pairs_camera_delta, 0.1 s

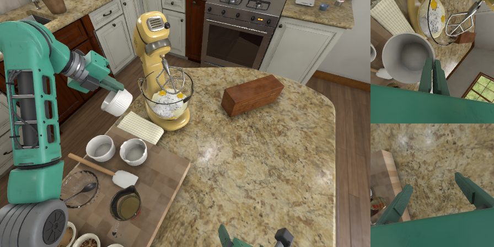R 150 311 460, 3 20 98, 90 43 -11, 104. L -202 -108 562, 53 25 81, 81 -45 -39, 6. Base. Camera 1641, 0 -58 -82

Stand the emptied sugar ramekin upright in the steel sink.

R: position x=+0 y=-1 z=+0 | L: position x=-26 y=+18 z=+7 rotation rx=+1.5 ry=-8.3 rz=+6.5 grip=-6
